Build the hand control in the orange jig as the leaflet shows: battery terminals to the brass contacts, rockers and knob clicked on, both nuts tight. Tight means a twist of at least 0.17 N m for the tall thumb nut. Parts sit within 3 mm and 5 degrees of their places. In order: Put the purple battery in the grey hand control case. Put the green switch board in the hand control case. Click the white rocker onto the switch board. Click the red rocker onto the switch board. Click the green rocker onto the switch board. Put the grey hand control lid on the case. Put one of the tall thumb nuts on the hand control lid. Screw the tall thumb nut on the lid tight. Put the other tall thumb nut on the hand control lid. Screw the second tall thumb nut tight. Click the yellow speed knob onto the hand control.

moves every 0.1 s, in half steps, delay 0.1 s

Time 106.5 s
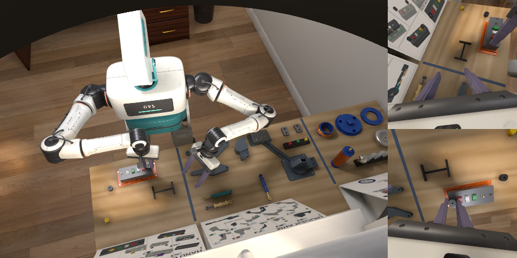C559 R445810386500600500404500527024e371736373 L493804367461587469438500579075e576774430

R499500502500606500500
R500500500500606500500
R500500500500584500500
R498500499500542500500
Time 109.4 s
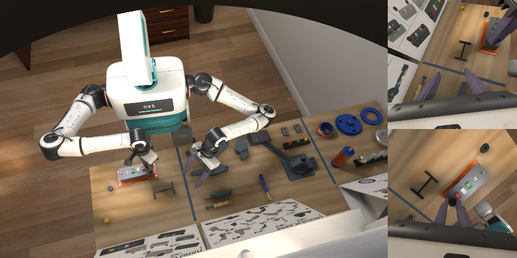C559 R445810386500600500434500575024e371733374 L493804367461587469438500579075e576774430

R499500502500546500500
R499500502500518500500
hold
hold
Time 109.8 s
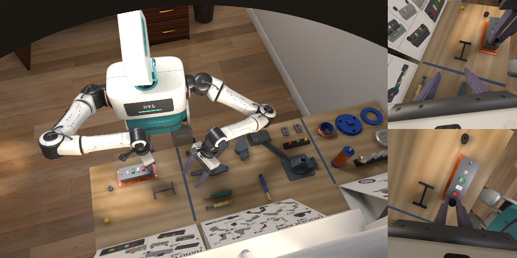C559 R445810386500600500451501587024e371732375 L493804367461587469438500579075e576774430

R500500500502502501512
hold
hold
hold
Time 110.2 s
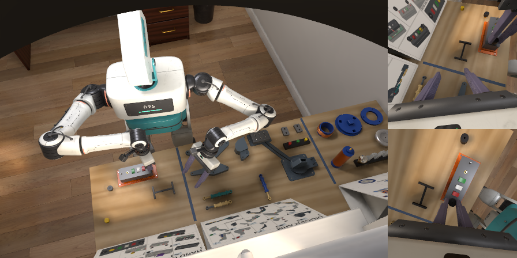C559 R445810386500600500451500587036e371732375 L493804367461587469438500579075e576774430

R500500500500500500500
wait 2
R500498500500472500500
R500496500500442500500
R500496500500418500500
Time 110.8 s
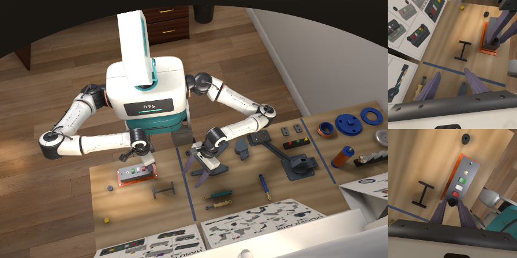C559 R445810386500600500439500579036e371734374 L493804367461587469438500579075e576774430

R500496500500402500500
R500496500500394500500
R499496497498392499500e499510497
R500496500500392500500
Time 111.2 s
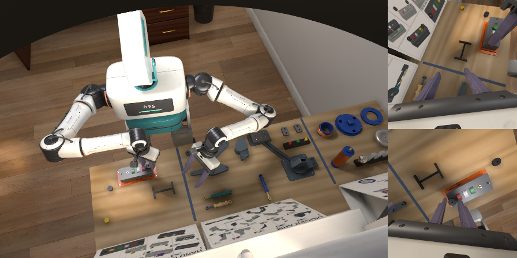C559 R445809386500600500402500518036e371737373 L493804367461587469438500579075e576773430

R500492500500398500500
R493480495500434500500
R482468491500470500500
R458476480500478500500
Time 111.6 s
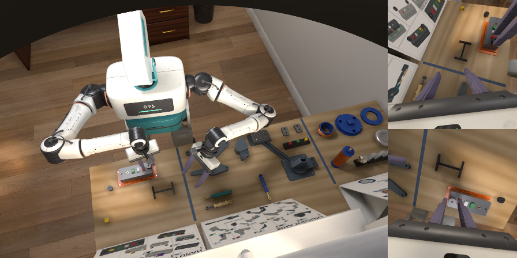C559 R444805385500600500409500459036e369738373 L493804367461587469438500579075e576773430

R433492467500472500500
R420500462500468500500
R418500461500466500500
R421500460500466500500
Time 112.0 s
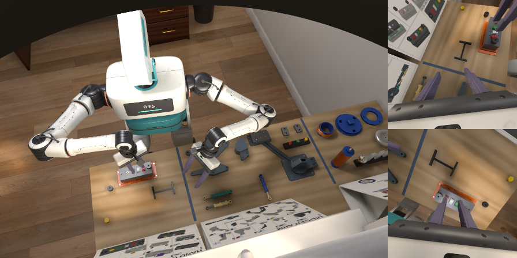C559 R429803378500600500420500440036e352742379 L493804367461587469438500579075e576773430

R421500460499466502500
R420500462499466502500
R420502462499466502500
R429512463499468502500
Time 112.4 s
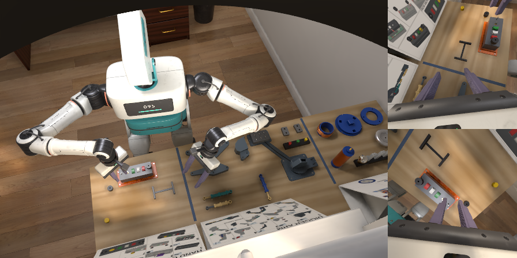C559 R412803370501600500438500422036e337746388 L493804367461587469438500579075e576773430

R439522469499472502500e462514533
R462530482500484500500e476508523
R486532493500494500500e490510509
R497522497
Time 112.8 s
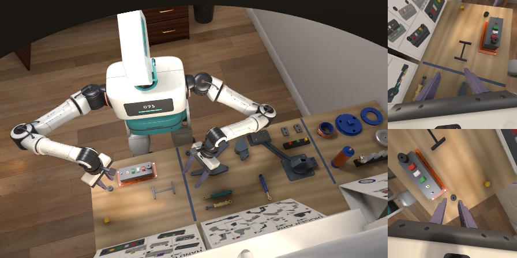C559 R401808364501600500452501412036e332749393 L493804367461587469438500579075e576774430

R500510500
hold
hold
hold
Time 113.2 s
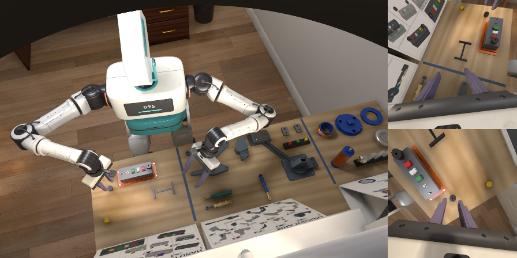C559 R401811364500600500452500412036e332750393 L493804367461587469438500579075e576774430

R501516498500500500507
R501530498
R501536498
R500536500
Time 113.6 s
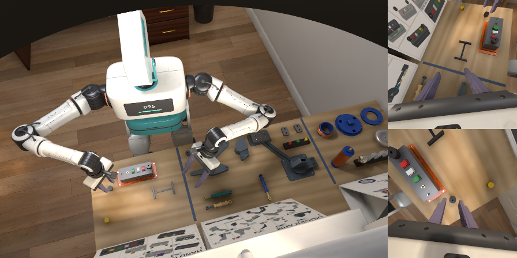C559 R401816364500600500452500412043e332752393 L493804367461587469438500579075e576774430

R500532500
R500524500
R500512500
R500504500
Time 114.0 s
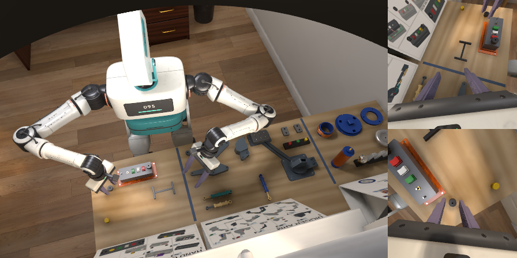C559 R401821364500600500452500412043e332754393 L493804367461587469438500579075e576774430

hold
hold
R500500500499500502460
R500500500499500502460
R500500500500500500460
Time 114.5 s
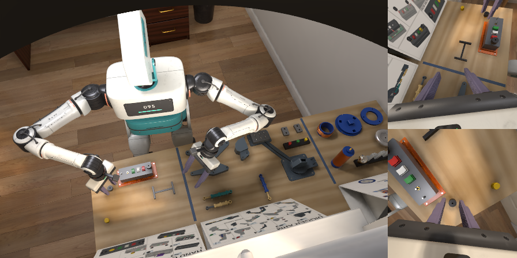C559 R401821364499600500452499412043e332754392 L493804367461587469438500579075e576774430

hold
hold
R500500500500500500476
hold
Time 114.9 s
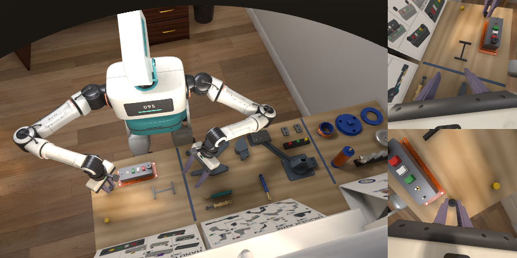C559 R401821364500600500452500412024e332754392 L493804367461587469438500579075e576774430

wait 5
R500478500
R502452501
R505430504500498500500
R510420512500494500500
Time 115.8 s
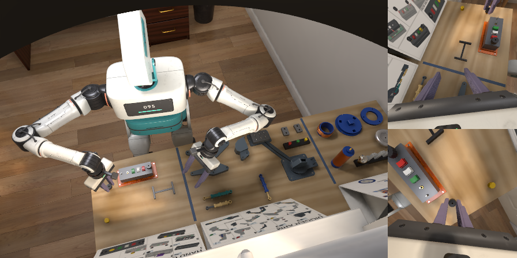C559 R402812364500600500453500412024e332751392 L493804367461587469438500579075e576774430

R527428529502486501500
R544448548502480501500
R551478557500476500500e532478476
R548506554500476500500e530486477
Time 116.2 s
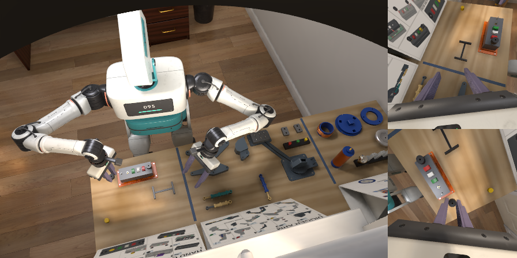C559 R410801373500600499465499406024e337745388 L493804367461587469438500579075e576774430

R532524535502484501500
R514528514503492499500
R503520503
R500510500
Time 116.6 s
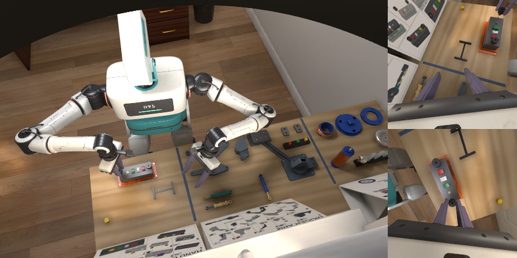C559 R414805378500600500473500404024e340746386 L493804367461587469438500579075e576774430

R500504500
hold
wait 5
R500502500500502500500
R498504499
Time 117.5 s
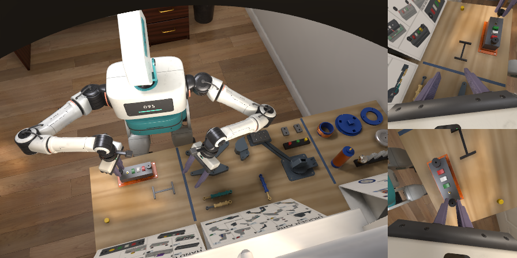C559 R414806378500600500472500404024e340746386 L493804367461587469438500579075e576774430

R497508501
R499510502
R500510500
R500510500
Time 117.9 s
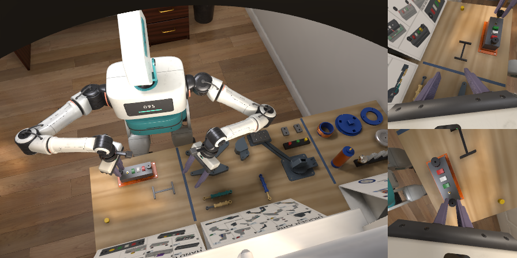C559 R414808378500600500472500404024e339747386 L493804367461587469438500579075e576774430

R500510500
R500508500
hold
hold
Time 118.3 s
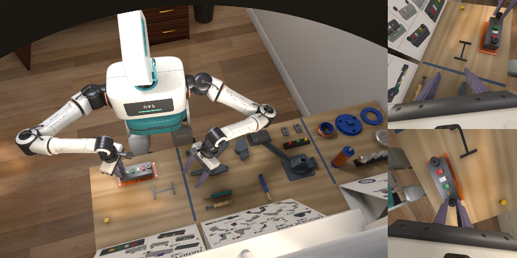C559 R414809378500600500472500404024e339748386 L493804367461587469438500579075e576774430

R498500499500514500500
R498498499500534500500
R500498500500560500500
R500498500500582500500
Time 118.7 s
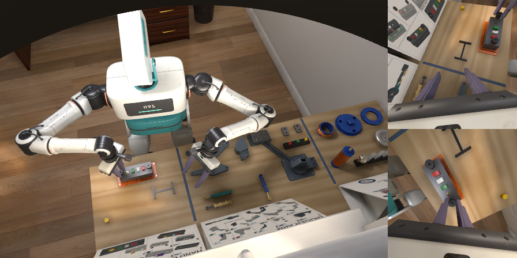C559 R414809378500600500449500414024e339748386 L493804367461587469438500579075e576774430

R500498500500594500500e501484503
R500498500500596500500
R500498500500596500500
R500498500500594500500
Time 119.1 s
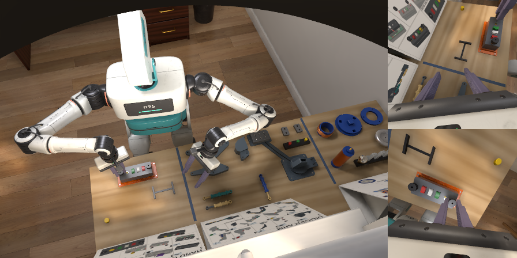C559 R414809378500600500405500469024e339745387 L493804367461587469438500579075e576774430

R500498500500594500500
R500498500500596500500
R498498499500596500500e499486504
R498498499500596500500
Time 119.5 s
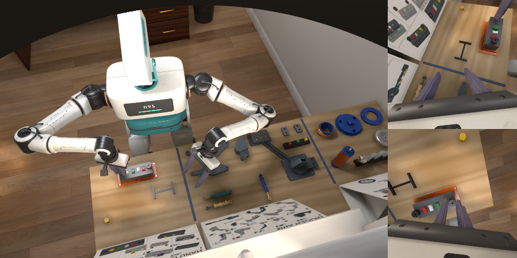C559 R414809378500600500408500539024e339744387 L493804367461587469438500579075e576774430

R500500500500596500500
R500500500500594500500
R500498500500594500500
R500498500500590500500e500486504
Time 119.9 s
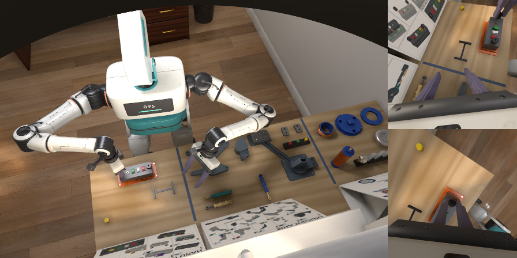C559 R414809378500600500457500590024e339742387 L493804367461587469438500579075e576773430

R500498500500556500500
hold
hold
R500500500500500500500
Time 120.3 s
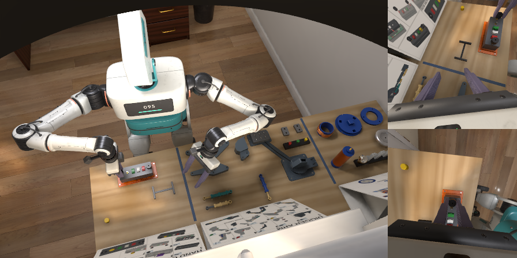C559 R414809378500600500480500598024e339741388 L493804367461587469438500579075e576774429

hold
R500500500500500500510
R500500500500500500507
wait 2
R500500500500498500500
R500500500500486500500
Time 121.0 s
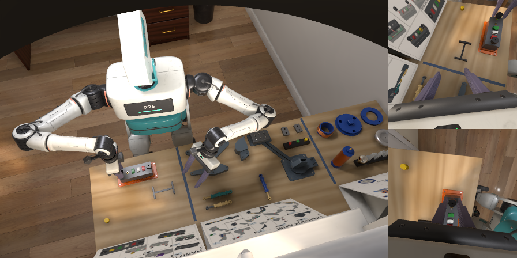C559 R414809378500600500480500598031e339741388 L493804367461587469438500579075e576774429

R499500502500468500500
R498500499500436500500
R500500500500408500500
R500500500500398500500
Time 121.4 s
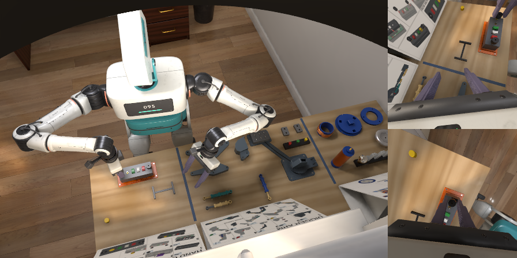C559 R414809378500600500439500579031e339743387 L493804367461587469438500579075e576774429

R500500500500394500500e501504498
R500500500498394499500
R500500500498394499500
R500500500500394500500
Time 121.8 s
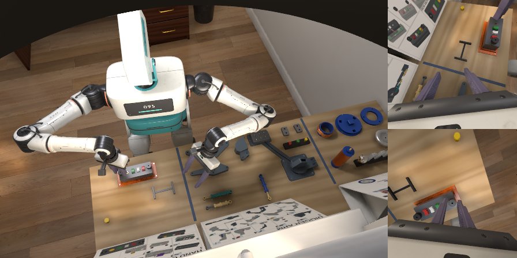C559 R414809378500600500401500511031e339744387 L493804367461587469438500579075e576774430

R500500500500394500500
R500500500500394500500e503504499
R500500500500394500500
R500500500500394500500
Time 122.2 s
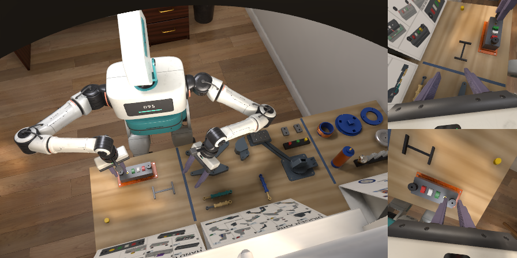C559 R414809378500600500423500436031e339746387 L493804367461587469438500579075e576774430

R500500500500394500500
R500500500500394500500
R500500500500394500500e503502499
R500500500500394500500
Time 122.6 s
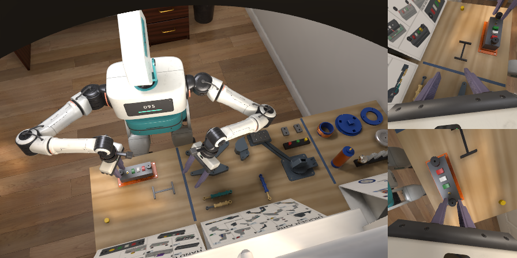C559 R414809378500600500492500400031e339748386 L493804367461587469438500579075e576774430

R500500500500394500500
R500500500500394500500
R500500500500394500500
R500500500500394500500e503504499
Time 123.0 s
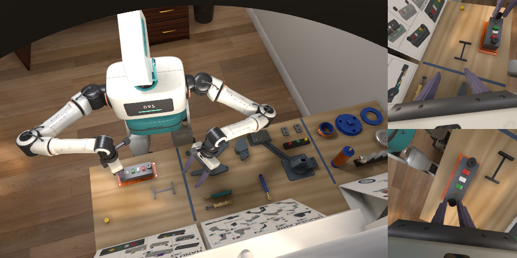C559 R414809378500600500566500425031e339751386 L493804367461587469438500579075e576774430

R500500500499394502500
R500500500499394502500
R500500500500394500500
R500500500500394500500e500504500
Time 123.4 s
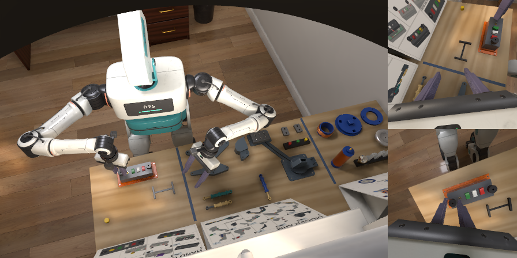C559 R414809378500600500600500496031e340752385 L493804367461587469438500579075e576774430

R500500500500394500500
R500500500500394500500
R498500499499394502500
R500500500499394502500e503502497
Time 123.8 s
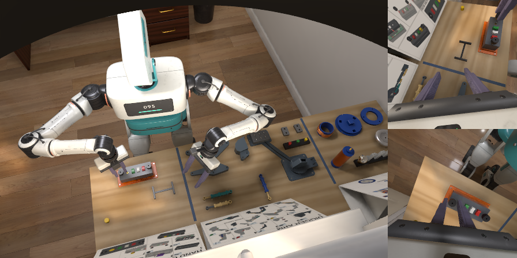C559 R414809378500600500572500569031e340754385 L493804367461587469438500579075e576774430

R500500500500400500500
R500500500500438500500
hold
hold
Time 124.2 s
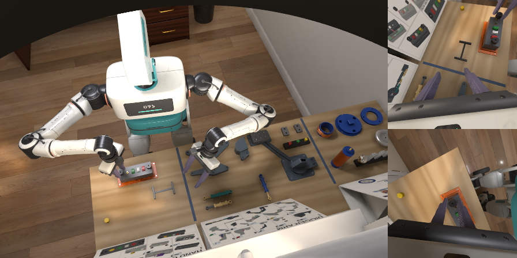C559 R414809378500600500533500595031e340754385 L493804367461587469438500579075e576774430

R500500500500500500500
hold
hold
R500500500500516500485
R500500500500534500500
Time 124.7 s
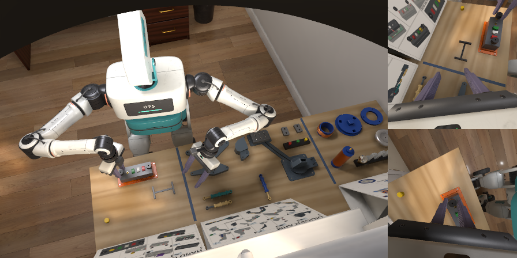C559 R414809378500600500537500593031e340754385 L493804367461587469438500579075e576774430

R500500500500564500500
R500500500500590500500
R500500500500604500500e502488501
R500500500500606500500
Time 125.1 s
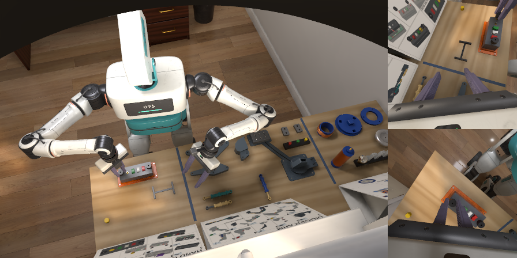C559 R414809378500600500584500555024e340753385 L493804367461587469438500579075e576774430

R500500500500606500500
R500500500500606500500
R500500500500606500500e495492502
R498500499500606500500
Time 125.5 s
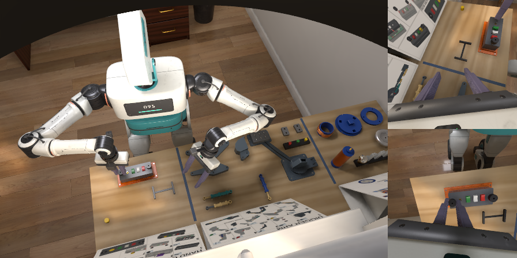C559 R414809378500600500598500478024e340752385 L493804367461587469438500579075e576774430

R498500499500606500500
R498500499500606500500e497490503
R498500499500606500500
R498500499500606500500
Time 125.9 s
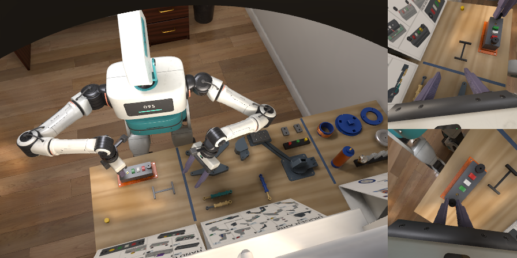C559 R414809378500600500553500415024e340750386 L493804367461587469438500579075e576774430

R498500499500606500500
R498500499500606500500e499486504
R497500501500606500500
R497500501499606502500
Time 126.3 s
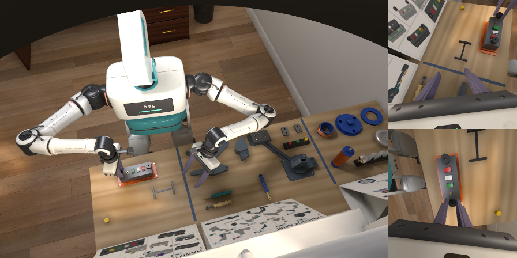C559 R414809378500600500475500403024e339748386 L493804367461587469438500579075e576774430

R497500501499606502500
R498500499500606500500
R498500499500606500500e499488504
R498500499500606500500
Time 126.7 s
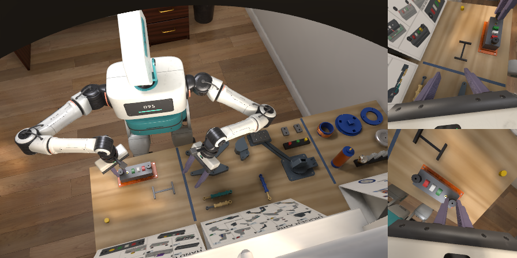C559 R414809378500600500413500450024e339746387 L493804367461587469438500579075e576774430

R499500502499606502500
R499500502499606502500
R500500500500606500500
R500500500500606500500e497488503
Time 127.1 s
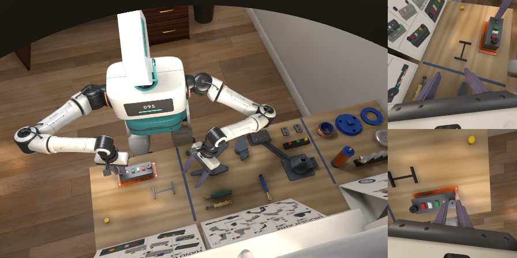C559 R414809378500600500404500528024e339745387 L493804367461587469438500579075e576774429

R500500500500606500500
R500500500500606500500
R500500500500606500500e501488503
R500500500500600500500
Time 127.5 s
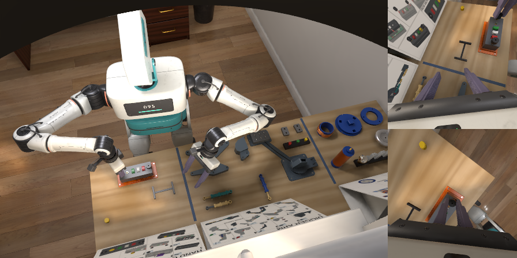C559 R414809378500600500453500588024e339742387 L493804367461587469438500579075e576774430

R500500500500562500500
hold
hold
R500500500500500500500
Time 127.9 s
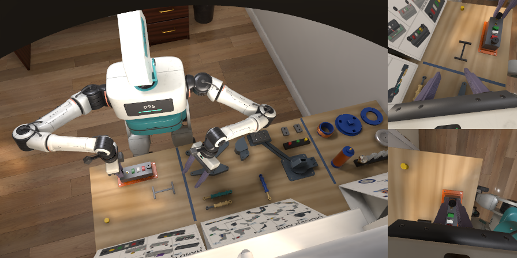C559 R414809378500600500479500598024e339741388 L493804367461587469438500579075e576774429

hold
R500500500500500500510
R500500500500500500507
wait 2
R500500500500498500500
R500500500500486500500
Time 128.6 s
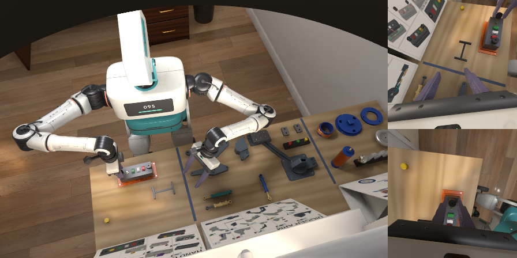C559 R414809378500600500478500598031e339741388 L493804367461587469438500579075e576774429

R500500500500468500500
R500500500500436500500
R500500500500408500500e501504498
R500500500500398500500
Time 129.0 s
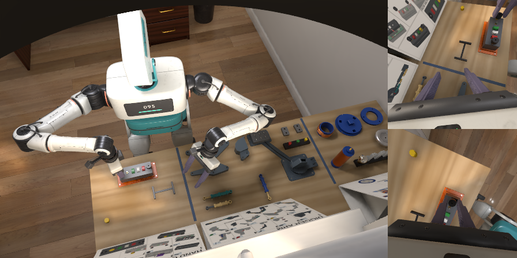C559 R414809378500600500438500578031e339743387 L493804367461587469438500579075e576774430

R500500500500394500500
R500500500500394500500
R500500500500394500500
R500500500500394500500e498506499
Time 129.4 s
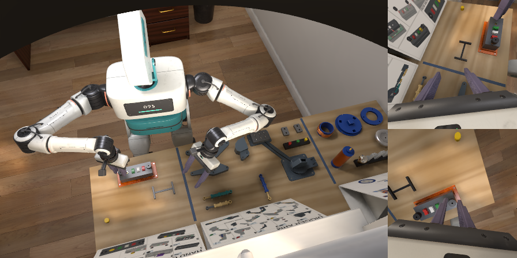C559 R414809378500600500401500510031e339745387 L493804367461587469438500579075e576774430

R500500500500394500500
R500500500500394500500
R500500500500394500500
R500500500500394500500e500502500
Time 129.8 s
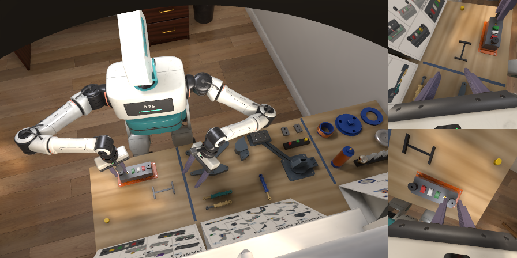C559 R414809378500600500424500435031e339747386 L493804367461587469438500579075e576774430

R500500500500394500500
R500500500500394500500
R500502500500394500500
R500500500500394500500
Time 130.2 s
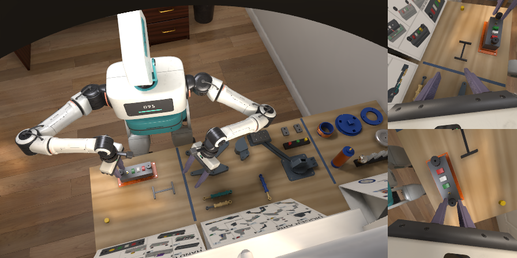C559 R414809378500600500494500400031e339749386 L493804367461587469438500579075e576774430

R500500500500396500500e500504500
R500500500500396500500
R500500500502394501500
R500500500502394501500
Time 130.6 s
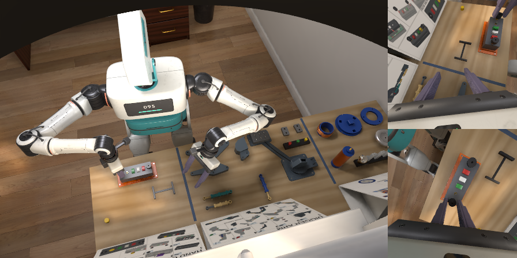C559 R414809378500600500567500426031e339750386 L493804367461587469438500579075e576774430

R500500500500394500500e503502499
R500500500500394500500
R500500500500394500500
R500502500500394500500
